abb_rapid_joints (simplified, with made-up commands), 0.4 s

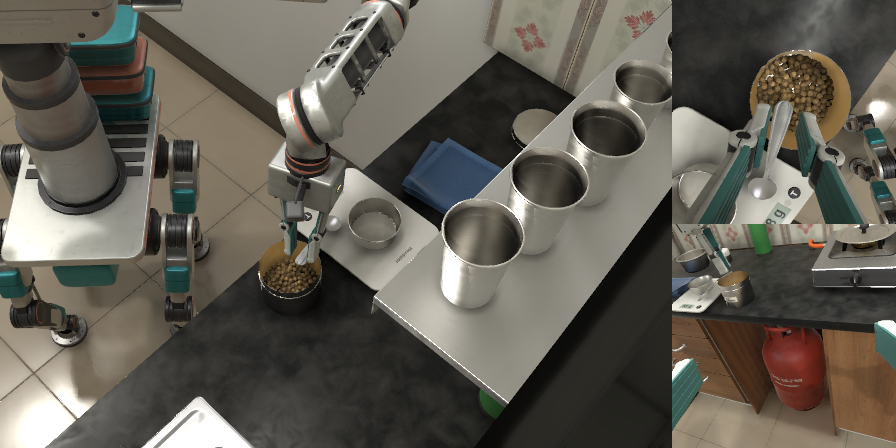R joints 29 47 -28 137 -118 58 -25, 451 -67 1048, 32 89 -33, 94 -34 -1, 144. L joints 65 85 -60 114 -123 101 -26, 466 495 941, 15 -7 -99, -41 -91 0, 25. Torso joints 278. Camera 1131 510 1990, -56 3 -83, 4 100 1
T_ROB_R: MoveAbsJ [29.0,47.5,-28.3,137.1,-118.1,58.1,-25.1], v10, fine, tool0;
T_ROB_R: g_MoveTo 143.9;
T_ROB_L: MoveAbsJ [64.8,84.8,-60.0,114.5,-123.1,101.1,-26.3], v10, fine, tool0;
T_ROB_L: g_MoveTo 25.1;
Set_torso [277.7];

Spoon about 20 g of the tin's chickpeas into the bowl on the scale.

T_ROB_R: g_MoveTo 144.0;
T_ROB_L: MoveAbsJ [63.0,84.3,-60.9,114.0,-123.1,98.0,-25.3], v50, fine, tool0;
T_ROB_L: g_MoveTo 25.0;
